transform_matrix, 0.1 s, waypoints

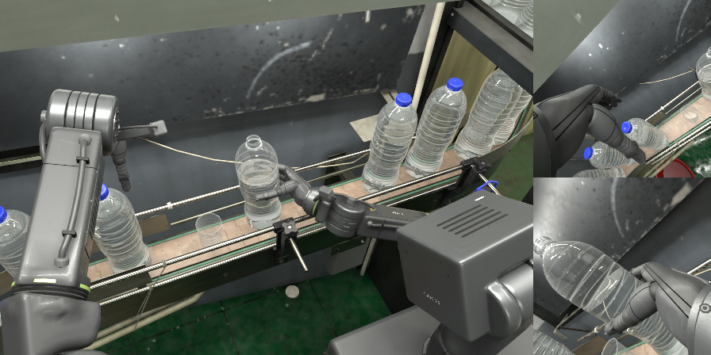R 555 72 1072, 31 95 0, 95 -31 0, 74, tips 7 -2 105, 18 85 105, 3 84 106, -11 84 103, -23 89 85. L 488 330 1311, 0 0 -100, -100 0 0, 81, tips 13 10 103, 18 -89 104, 3 -90 105, -11 -90 102, -24 -88 86. Camera -32 289 1842, 59 -24 -77, -37 -93 0
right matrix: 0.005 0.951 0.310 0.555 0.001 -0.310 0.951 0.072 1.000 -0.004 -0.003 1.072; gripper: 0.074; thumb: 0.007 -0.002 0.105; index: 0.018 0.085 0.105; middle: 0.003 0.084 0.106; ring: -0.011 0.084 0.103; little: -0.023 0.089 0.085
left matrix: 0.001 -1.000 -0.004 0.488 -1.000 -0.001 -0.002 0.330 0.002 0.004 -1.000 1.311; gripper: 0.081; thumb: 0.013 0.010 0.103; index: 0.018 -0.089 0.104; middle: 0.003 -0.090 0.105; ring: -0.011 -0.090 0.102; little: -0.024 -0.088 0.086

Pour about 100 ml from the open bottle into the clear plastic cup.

right matrix: -0.001 0.951 0.308 0.553 0.001 -0.308 0.951 0.073 1.000 0.001 0.000 1.131; gripper: 0.060; thumb: 0.016 0.034 0.105; index: 0.017 0.068 0.108; middle: 0.003 0.070 0.105; ring: -0.010 0.077 0.104; little: -0.023 0.087 0.086
left matrix: 0.001 -1.000 -0.002 0.486 -1.000 -0.001 -0.001 0.328 0.001 0.002 -1.000 1.313
